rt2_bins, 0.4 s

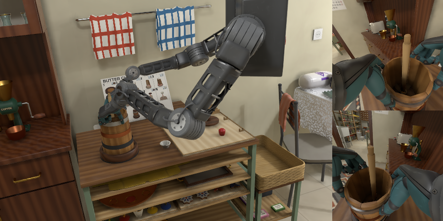R 674 18 202, -17 40 -90, 93 37 -1, 59, tips 9 -2 123, 12 100 124, 7 44 70, -10 40 63. L 642 117 200, 14 -38 -91, -93 -36 1, 62, tips 6 6 123, 13 -98 125, 6 -44 70, -10 -40 63. Base. Camera -45 1188 749, 33 -86 -38, -94 -32 -8

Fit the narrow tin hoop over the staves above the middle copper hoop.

0 132 119 128 128 128 128 98 123 124 127 125 134 127 128 128 128 128 128 128 125 137 128 128 128 128 93 120 135 126 126 124 128 128 128 128 128 128 128 128 128 128
